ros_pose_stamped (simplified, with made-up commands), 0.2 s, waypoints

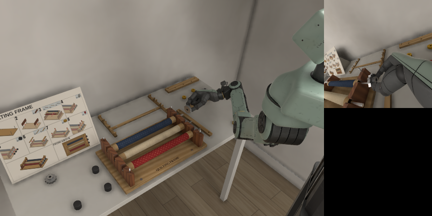R 551 -384 911, 22 88 -42, 94 -31 -15, 8, tips 19 38 148, 21 76 150, 8 54 76, -14 51 67. Base. Camera 55 718 1871, 41 -66 -63, -83 -55 4
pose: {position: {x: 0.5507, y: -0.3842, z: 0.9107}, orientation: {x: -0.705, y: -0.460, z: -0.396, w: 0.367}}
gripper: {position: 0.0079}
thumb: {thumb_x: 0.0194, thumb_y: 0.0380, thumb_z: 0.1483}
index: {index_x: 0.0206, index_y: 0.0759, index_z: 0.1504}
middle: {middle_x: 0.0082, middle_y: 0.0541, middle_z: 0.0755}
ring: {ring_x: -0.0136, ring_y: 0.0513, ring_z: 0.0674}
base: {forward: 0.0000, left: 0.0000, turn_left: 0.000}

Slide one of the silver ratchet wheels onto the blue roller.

pose: {position: {x: 0.5503, y: -0.3825, z: 0.8936}, orientation: {x: -0.702, y: -0.440, z: -0.409, w: 0.382}}
gripper: {position: 0.0000}
thumb: {thumb_x: 0.0221, thumb_y: 0.0541, thumb_z: 0.1436}
index: {index_x: 0.0239, index_y: 0.0570, index_z: 0.1444}
middle: {middle_x: 0.0081, middle_y: 0.0533, middle_z: 0.0762}
ring: {ring_x: -0.0135, ring_y: 0.0505, ring_z: 0.0679}
base: {forward: -0.0002, left: 0.0000, turn_left: 0.000}
